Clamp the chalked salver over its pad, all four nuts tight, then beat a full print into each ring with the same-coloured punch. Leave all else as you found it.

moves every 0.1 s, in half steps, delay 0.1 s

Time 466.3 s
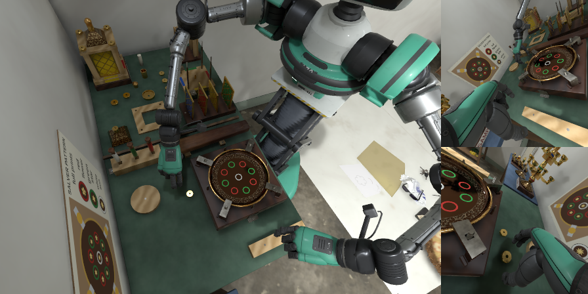C560 R479688328499600500508500400066t515506624i524587625m507587625r490540567l478539559e486606428 L564659272486599506592516463048t515496625i515411625m506456574r491460566l479461559e661617304

L523488488501526503500
L512496495500514500500
hold
L500500500500500500500
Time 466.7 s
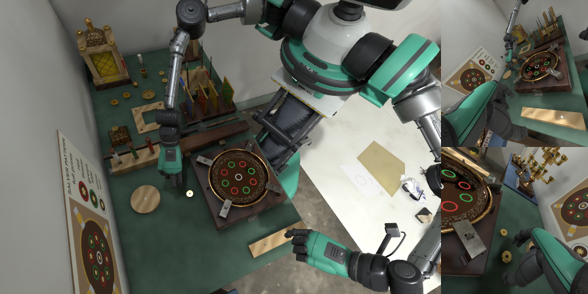C560 R479688328499600500508500400066t515506624i524587625m507587625r490540567l478539559e486606428 L568657270485598509584518449048t515496625i515411625m506456574r491460566l479461559e658616303

hold
Rt500503500i500497500m500498500
R501510496498502499500t500508500i500492500m500492500
R502522494t500512500i500488500m500488500
R504530495t500512500i500488500m500488500
R503530497501500498500t500510500i500488500m500488500
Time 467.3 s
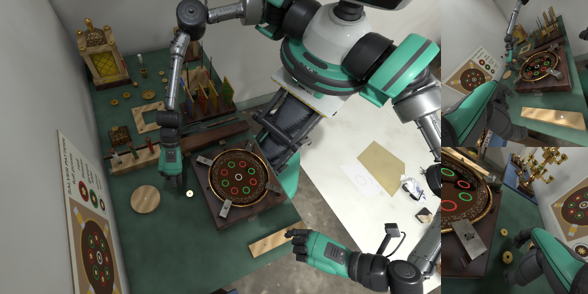C560 R479690328500600500507500400053t515513624i524580625m507581625r490540567l478539559e486607428 L568657270485598509584518449048t515496625i515411625m506456574r491460566l479461559e658616303

R503524499t500509500i500488500m500488500
R500518500500500500500t500509500i500488500m500488500
Rt500510500i500495500m500494500
Rt500503500i500495500m500501500
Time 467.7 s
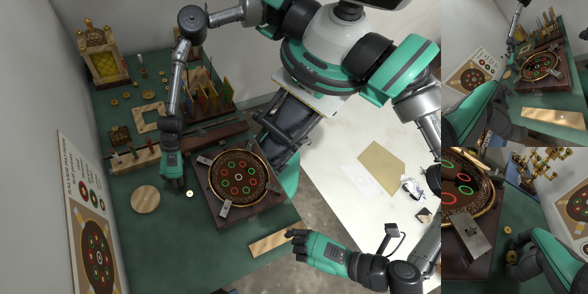C560 R479695327500600500507500400027t515525624i524566626m507566626r490540567l478539559e487611426 L568657270485598509584518449048t515496625i515411625m506456574r491460566l479461559e658616303

R499502502t501507498i499496499m500496498r500500499
Rt501516495i498491497m499490496r500500497l501500498
Rt502521493i498490496m499488495
Rt502522493i499490496r500500497l501501497
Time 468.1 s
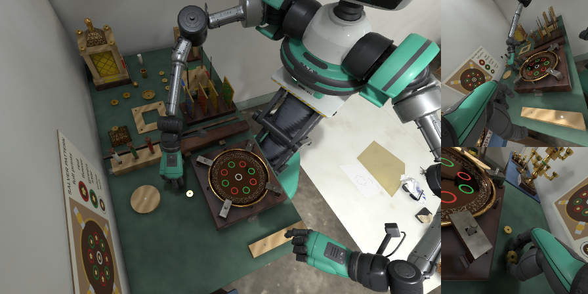C560 R479695327500600500507500400024t515526625i524564626m507565625r490540566l478539559e487611426 L568657270485598509584518449048t515496625i515411625m506456574r491460566l479461559e658616303

Rr500500497
Ri498490497m500490496r500500497l501500498
Rt502522493i498489497m500489496r500500497l500500498
Rr500500497l500500498
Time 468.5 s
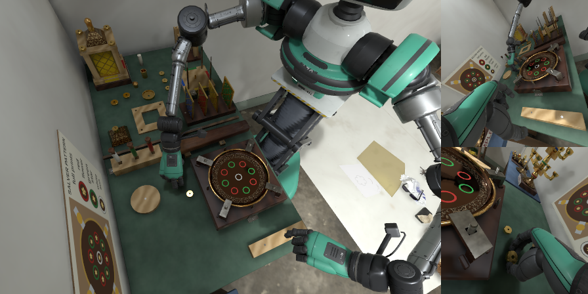C560 R479695327500600500507500400022t515527624i524563625m506564625r490540562l479540556e487611426 L568657270485598509584518449048t515496625i515411625m506456574r491460566l479461559e658616303

R500498500l500500498
Rt503523492i498489496r500501497l500501498
hold
hold
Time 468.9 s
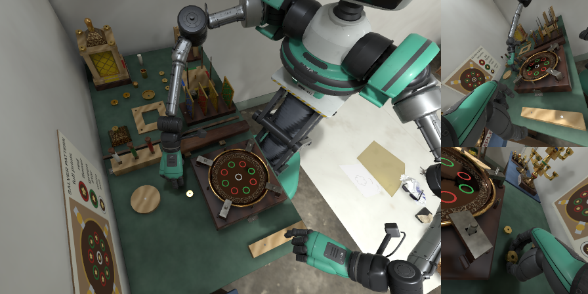C560 R479695327500600500507500400022t515527624i524563625m506564625r490540559l479540553e487611426 L568657270485598509584518449048t515496625i515411625m506456574r491460566l479461559e658616303

R500484500m500488495r499501498l500501498e498484499
R504466501500498500500
R519440506500490500500
R538422514500478500500i498488496m499488495r500502499
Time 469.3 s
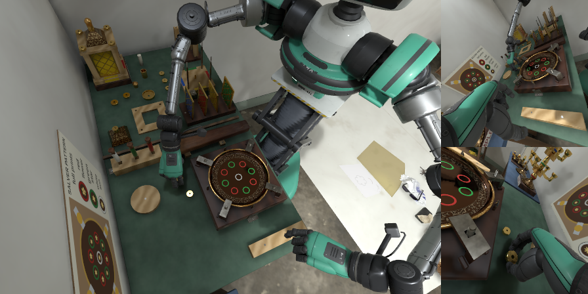C560 R479692327500600500507500400022t515527624i524563625m507564625r490541556l478541551e487608426 L568657270485598509584518449048t515496625i515411625m506456574r491460566l479461559e658616303

R553408519500468500500 L501498503
R562408524500462500500e491462535
R575416528501456498500e493468527
R584430533501448498500e495480522
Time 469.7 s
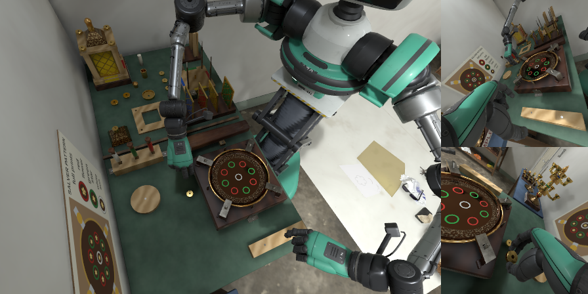C560 R487678330500600500523500403022t515527624i524563625m506564625r490543556l478542551e484601433 L568657270485598509584518449048t515496625i515411625m506456574r491460566l479461559e658616303

R595456537501442498500e497496516
R603478539501436498500e499506504
R609492541501434498500e501512498
R611498541501434498500e502512488
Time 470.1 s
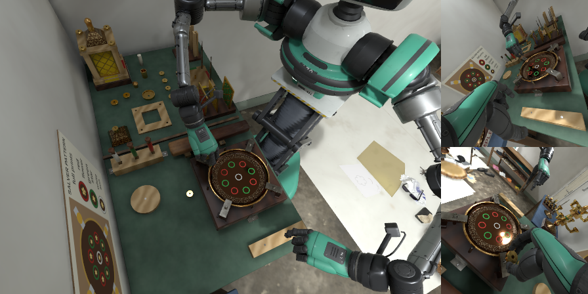C560 R507666338500600500561500421022t515527624i524563625m506564625r490543556l478542551e484599437 L568657270485598509584518449048t515496625i515411625m506456574r491460566l479461559e658617303

R610500543500434500500e504510480
R608504543501434498500e505512470
R605504540501436498500e508510463
R597508537501442498500
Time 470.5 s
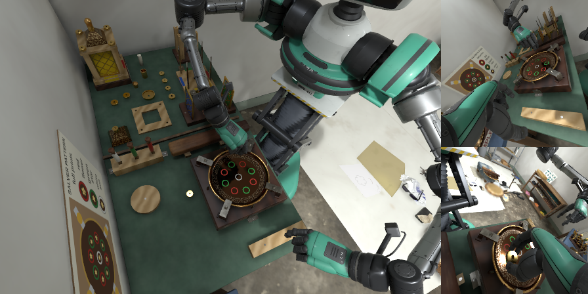C560 R529666347499600499590501456022t515527624i524563625m506564625r490543556l478542551e484601434 L568657270485598509584518449048t515496625i515411625m506456574r491460566l479461559e658616303

R573504527500456500500
R547504517500470500500
R522502509
hold
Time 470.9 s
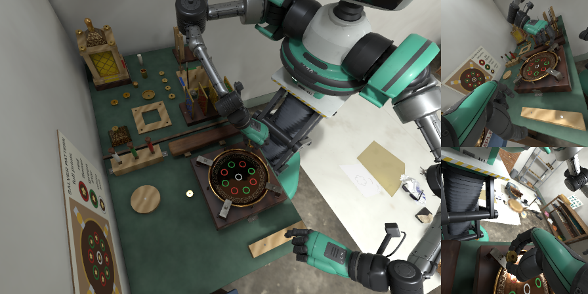C560 R544667353499600499599501488022t515527624i524563625m506564625r490543556l478542551e486603427 L568657270485598509584518449048t515496625i515411625m506456574r491460566l479461559e658616303

R499500502503500499500
hold
hold
R498500506
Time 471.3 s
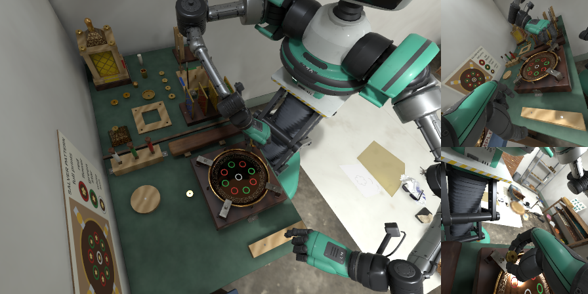C560 R545668354500600500599500490022t515527624i524563625m506564625r490543556l478542551e486603426 L568657270485598509584518449048t515496625i515411625m506456574r491460566l479461559e658616303

R494502511
R493504515
R493504515
R495506509
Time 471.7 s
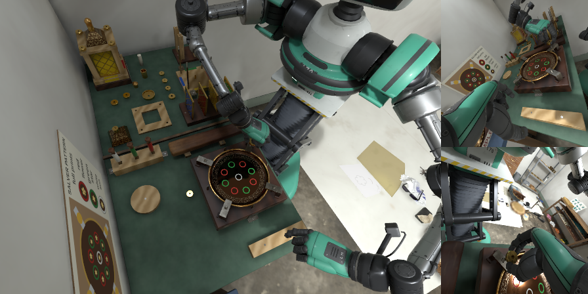C560 R545668355500600500599500490022t515527624i524563625m506564625r490543556l478542551e486603428 L568657270485598509584518449048t515496625i515411625m506456574r491460566l479461559e658616303

R499508504
hold
hold
hold
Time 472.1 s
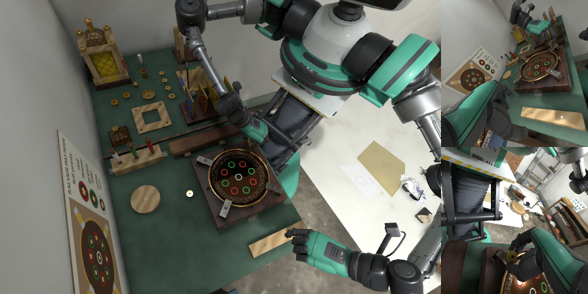C560 R544670357500600501599500490022t515527624i524563625m506564625r490543556l478542551e485604429 L568657270485598509584518449048t515496625i515411625m506456574r491460566l479461559e658616303

hold
R500500500
R500502500
R500504500
hold
R500502500
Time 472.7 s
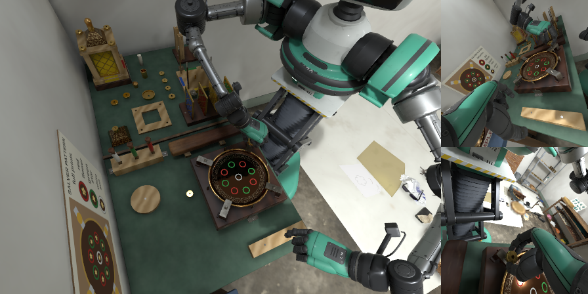C560 R544670357500600501599500490022t515527624i524563625m506564625r490543556l478542551e485604429 L568657270485598509584518449048t515496625i515411625m506456574r491460566l479461559e658616303

R500502500
R500504500
hold
R499502502
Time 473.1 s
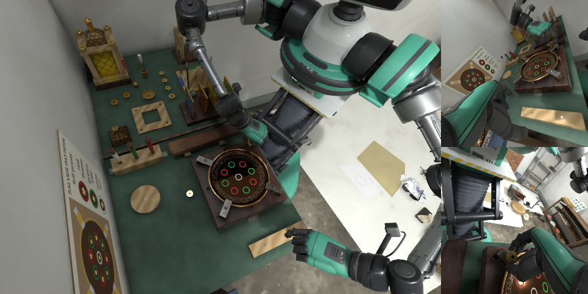C560 R544671356500600501599500490022t515527624i524563625m506564625r490543556l478542551e485605429 L568657270485598509584518449048t515496625i515411625m506456574r491460566l479461559e658616303

R499502502
R502504501
R502504501
R500504500
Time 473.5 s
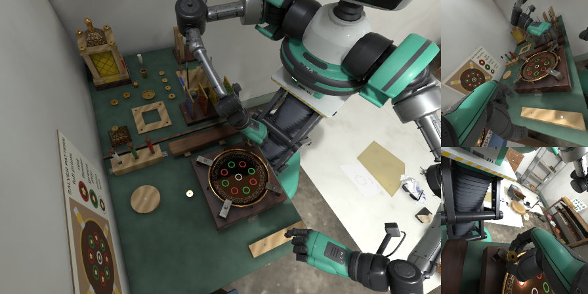C560 R544671357500600500599500490022t515527624i524563625m506564625r490543556l478542551e485605429 L568657270485598509584518449048t515496625i515411625m506456574r491460566l479461559e658616303

hold
R500502500
R500502500
R500504500
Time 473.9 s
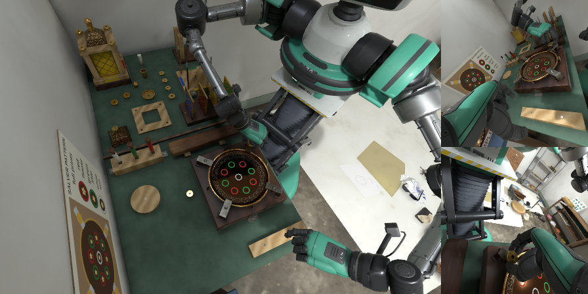C560 R544672357500600501599500490022t515527624i524563625m506564625r490543556l478542551e485605429 L568657270485598509584518449048t515496625i515411625m506456574r491460566l479461559e658616303

hold
R502502501
R500502500
R499504502
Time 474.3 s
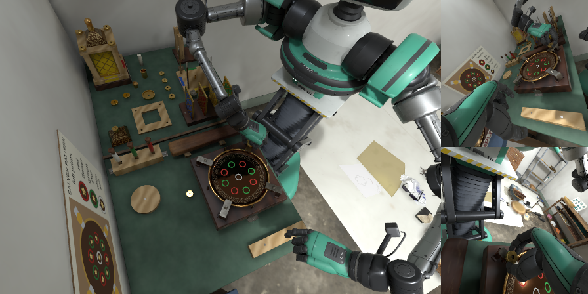C560 R544673357500600500599500490022t515527624i524563625m506564625r490543556l478542551e486606429 L568657270485598509584518449048t515496625i515411625m506456574r491460566l479461559e658616303

R500502500
R500504500
hold
R500502500
R500500500
R499498502
hold
R502498501
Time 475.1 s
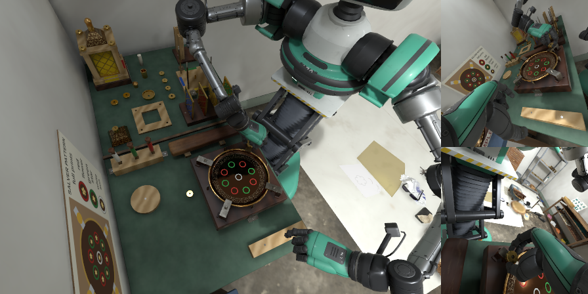C560 R544673357500600500599500490022t515527624i524563625m506564625r490543556l478542551e486606429 L568657270485598509584518449048t515496625i515411625m506456574r491460566l479461559e658616303

R503496499
hold
R501498498
R501500498
R501502498
R502504501
hold
R500506500
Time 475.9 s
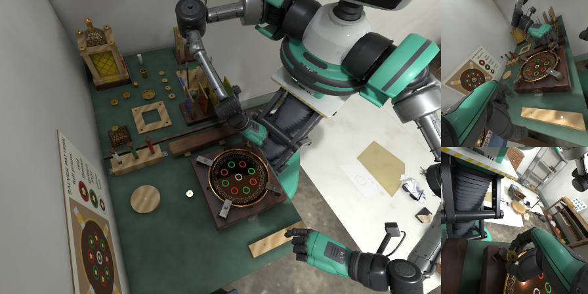C560 R544673356500600500599500490022t515527624i524563625m506563625r490543556l478542551e486606429 L568657270485598509584518449048t515496625i515411625m506456574r491460566l479461559e658616303

hold
R500504500
R500502500
R499502502
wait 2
R498500499
hold
R496500499
R496496501t502523493i497487496m500489496
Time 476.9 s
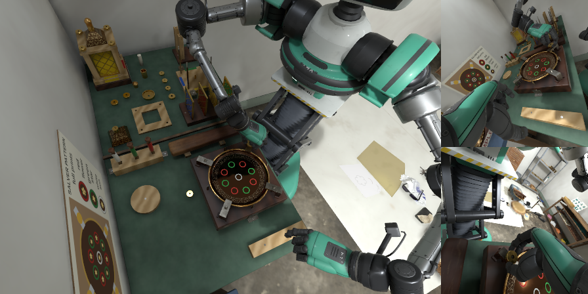C560 R544673356500600500599500490022t515527624i524563625m506563625r490543556l478542551e486606429 L568657270485598509584518449048t515496625i515411625m506456574r491460566l479461559e658616303

R497498501
R499500502
R499502502
R500504500
hold
R497506501
R497504501
R497500503
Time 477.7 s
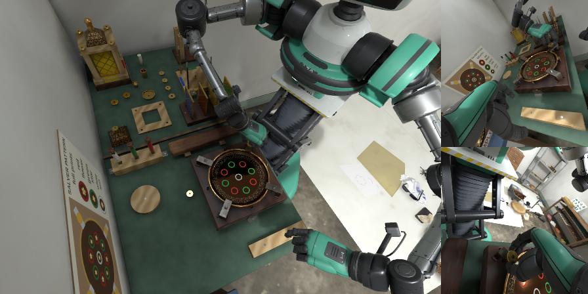C560 R544673357500600500599500490022t515527624i523563625m506564625r490543556l478542551e486607429 L569657270485598509584518449048t515496625i515411625m506456574r491460566l479461559e658616303

R499500502
R499502502
R499504502
hold
R500506500
R499504502
R501500504
R501500503
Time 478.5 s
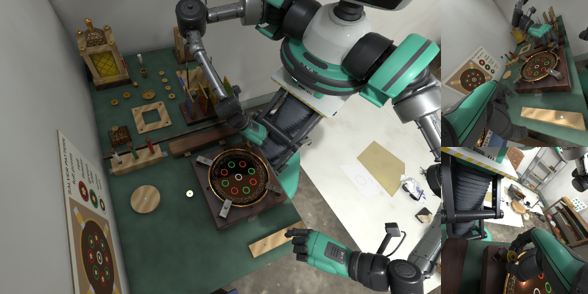C560 R544673357500600500599500490022t515527624i523563625m506564625r490543556l478542551e486607429 L568657270485598509584518449048t515496625i515411625m506456574r491460566l479461559e658616303

R500502500
hold
R499504502
hold
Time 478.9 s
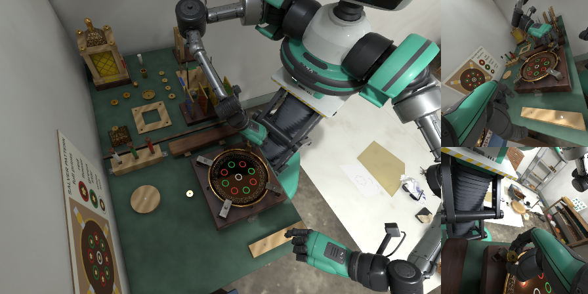C560 R544673357500600500599500490022t515527624i523563625m506564625r490543556l478542551e486607429 L568657270485598509584518449048t515496625i515411625m506456574r491460566l479461559e658616303

R502502501
R502500501
R504498501
hold
R503496499
R503498499
hold
R502502501
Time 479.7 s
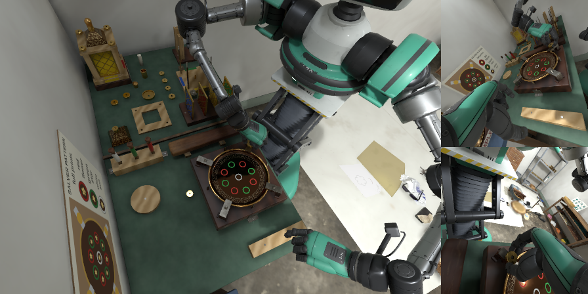C560 R544673357500600501599500490022t515526624i523563625m506563625r490543556l478542551e486607429 L568657270485598509584518449048t515496625i515411625m506456574r491460566l479461559e658616303

hold
R502504501
hold
R500504500
R501502496
R501500498
hold
R500502500
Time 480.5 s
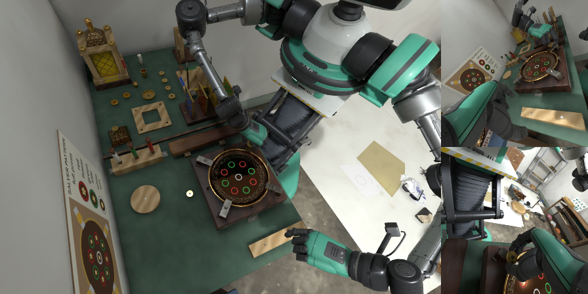C560 R544673356500600501599500490022t515526624i523562625m506563625r490543556l478542551e486607429 L568657270485598509584518449048t515496625i515411625m506456574r491460566l479461559e658616303

hold
R500504500
R499502497t501524492i499489496m500491496
R497500497
R498500499
R498502499
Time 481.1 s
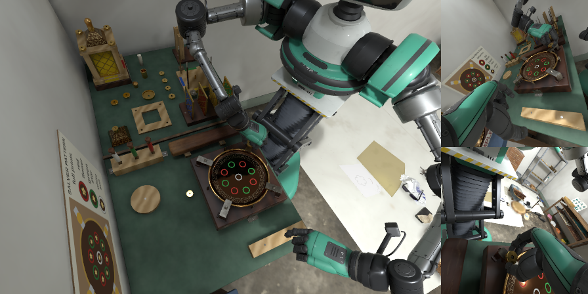C560 R544673356500600501599500490022t515527624i524563625m507563625r490543556l478542551e486607429 L568657270485598509584518449048t515496625i515411625m506456574r491460566l479461559e658616303

hold
R500504500
hold
R496502499
R496500499
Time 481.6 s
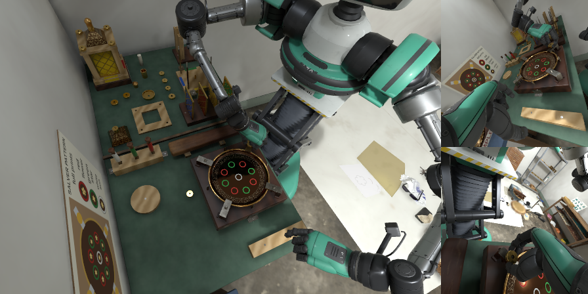C560 R544674356500600500599500490022t515527624i524563625m507564625r490543556l478542551e486607429 L568657270485598509584518449048t515496625i515411625m506456574r491460566l479461559e658616303

R498500499t501522493i497487496m499489496
hold
R500502500
R500504500
R498504499
R496500499
hold
R497502501
hold
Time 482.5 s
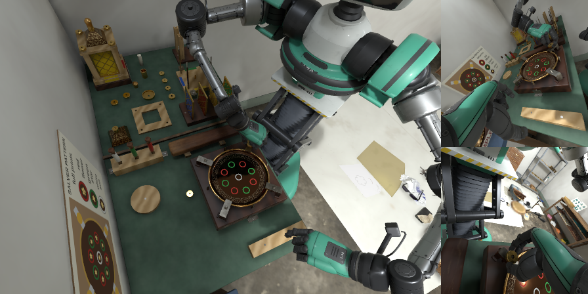C560 R544673357500600500599500490022t514527624i523564625m506564625r490543556l478542551e486607429 L568657270485598509584518449048t515496625i515411625m506456574r491460566l479461559e658616303

hold
R499504502
R497504501
R495500503
R497500501
R497502501
hold
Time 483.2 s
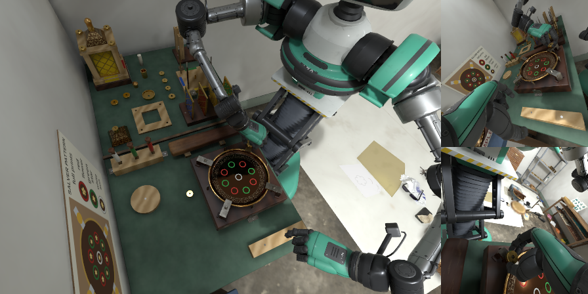C560 R544673357500600500599500490022t514528624i523563625m506565626r490543556l478542551e486607430 L568657270485598509584518449048t515496625i515411625m506456574r491460566l479461559e658616303

R499504502t503522493i498487495m500488495
hold
R497502501
R497500503
R499502504
hold
R501502503
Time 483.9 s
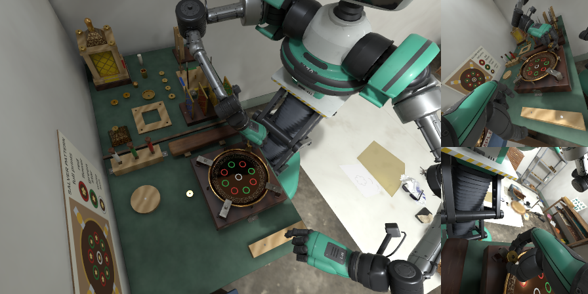C560 R544673357500600500599500490022t514527624i523563625m507564625r490543556l478542551e486607430 L568657270485598509584518449048t515496625i515411625m506456574r491460566l479461559e658616303

R501504503
Rt504522493
R500500506
R501500504
R499500502
R500502500
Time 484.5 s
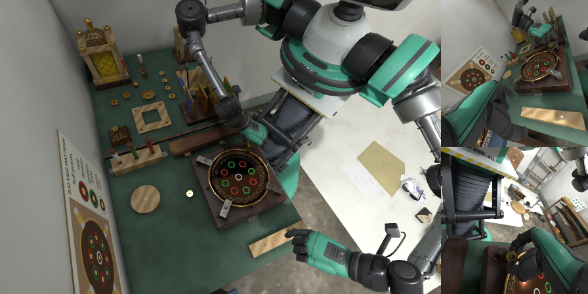C560 R544673357500600500599500489022t514527624i523563625m507564625r490543556l478542551e485607430 L568657270485598509584518449048t515496625i515411625m506456574r491460566l479461559e658616303

hold
R501504503
hold
R501500504
R501500503
Rt505523493
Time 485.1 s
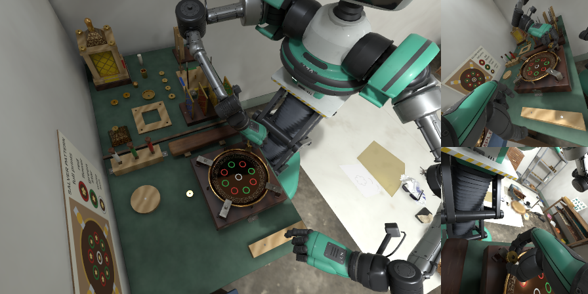C560 R544673357500600500599500490022t514527624i523563625m507564625r490543556l478542551e486608430 L568657270485598509584518449048t515496625i515411625m506456574r491460566l479461559e658616303

hold
R499502502
R500504500
R501504503
R503500503
R501500503
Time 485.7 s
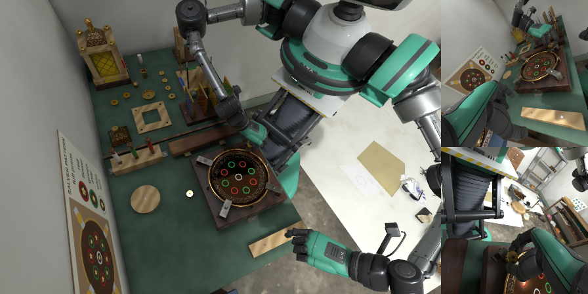C560 R544674357500600500599500490022t515527624i523563625m507564625r490543556l478542551e486608429 L568657270485598509584518449048t515496625i515411625m506456574r491460566l479461559e658616303

R502502501500500500500
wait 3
R501500503
R504498501
R504500499
hold
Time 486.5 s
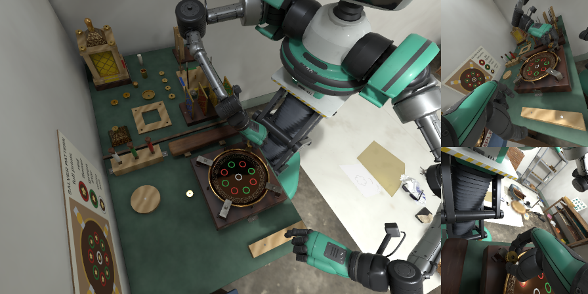C560 R544673357499600500599501490022t515526624i523562625m507563625r490543556l478542551e486608429 L568657270485598509584518449048t515496625i515411625m506456574r491460566l479461559e658616303

R502502501
hold
hold
R504500499
hold
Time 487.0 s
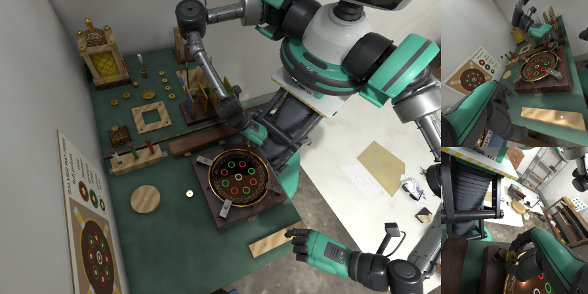C560 R544674356499600500599501490022t515526624i523562625m507563625r490543556l478542551e486608429 L568657270485598509584518449048t515496625i515411625m506456574r491460566l479461559e658616303

R503500499
R500500500
hold
R500502500
R503502499
R503498497
hold
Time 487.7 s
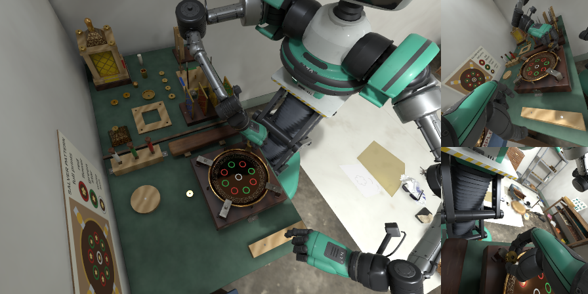C560 R544674356500600500599501490022t516526624i523562625m507563625r490543556l478542551e486608429 L568657270485598509584518449048t515496625i515411625m506456574r491460566l479461559e658616303

R500500500t503525492i498489497m499491496
R500502500
R500502500
R500504500
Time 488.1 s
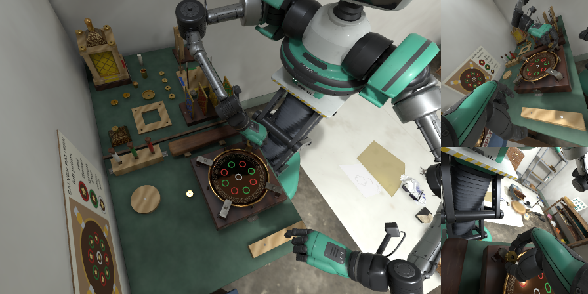C560 R544673356500600500599500490022t516526624i523563625m506563625r490543556l478542551e486608429 L568657270485598509584518449048t515496625i515411625m506456574r491460566l479461559e658616303

hold
R501502498
R502500494t502524492
R502498494
R500498494
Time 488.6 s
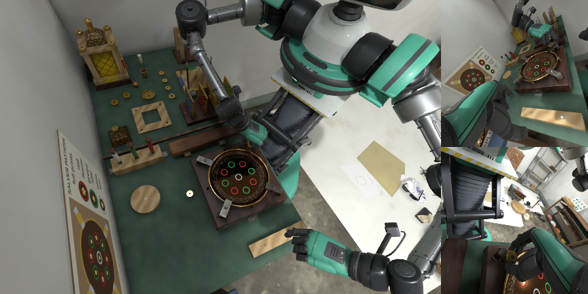C560 R544673356500600501599500490022t516526624i523563625m506563625r490543556l478542551e486608429 L568657270485598509584518449048t515496625i515411625m506456574r491460566l479461559e658616303

R499496496
R499498497 L501500498
R499500497
Rt500523492i498488495
R499502497
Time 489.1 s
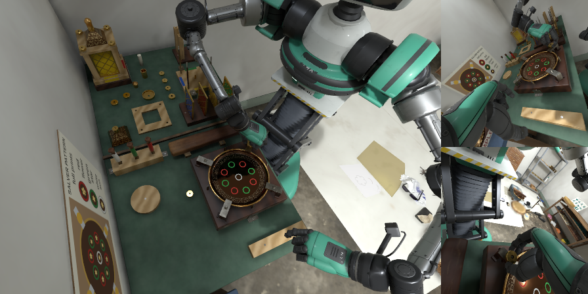C560 R544673356500600501599500490022t516527624i523563625m506563625r490543556l478542551e486608429 L568657270485598509584518449048t515496625i515411625m506456574r491460566l479461559e658616303

hold
R499502496
R500502494
R497500491
R497498497
R498498499
R498500499t499522493
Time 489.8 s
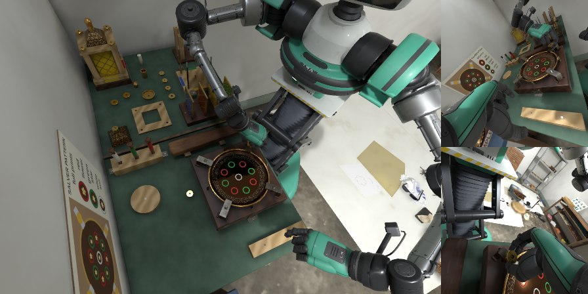C560 R544673356500600501599500490022t516527624i523564625m506563625r490543556l478542551e486608429 L568657270485598509584518449048t515496625i515411625m506456574r491460566l479461559e658616303

R498502499
hold
R499504497
R497502495
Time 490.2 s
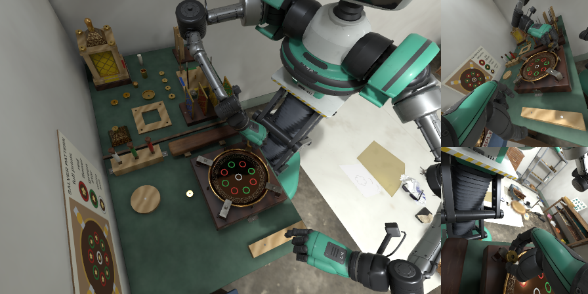C560 R544674356500600500599500490022t515527624i523564625m506564625r490543556l478542551e486608429 L568657270485598509584518449048t515496625i515411625m506456574r491460566l479461559e658616303

R494500494
R496498499
R497500501
R498502499
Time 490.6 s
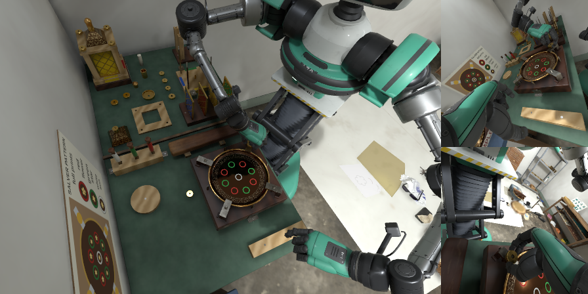C560 R544673356500600500599500490022t515528624i523564625m506564625r490543556l478542551e486608429 L568657270485598509584518449048t515496625i515411625m506456574r491460566l479461559e658616303

R498504499
hold
hold
R509504486t500511497i499493498m500495498
R519502481t501500500i500500501m500499500
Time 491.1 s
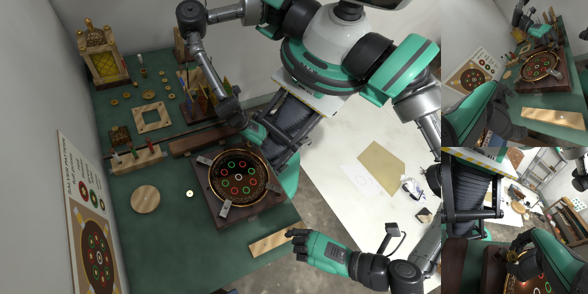C560 R544674356500600500599500490022t515527624i523564625m506564625r490543556l478542551e486609430 L568657270485598509584518449048t515496625i515411625m506456574r491460566l479461559e658616303

R529502509t499500500i500502501m500502501
R529500547t498502499i500503500m500505501
R502502561t499505499i500504500m500505501e486492556
R466500548i500502500m500503500
